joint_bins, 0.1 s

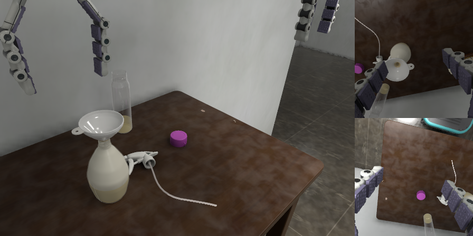R joints 11 -2 102 0 90 -14, 429 -258 387, 0 0 -100, -4 100 0, 98. L joints 4 16 103 0 89 -4, 550 215 368, 1 0 -100, 0 100 0, 93. Torso joints 163. Camera 182 336 524, 63 -57 -52, -65 -76 3

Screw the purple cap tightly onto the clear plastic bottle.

124 138 138 128 128 103 185 123 126 133 127 119 131 176 128
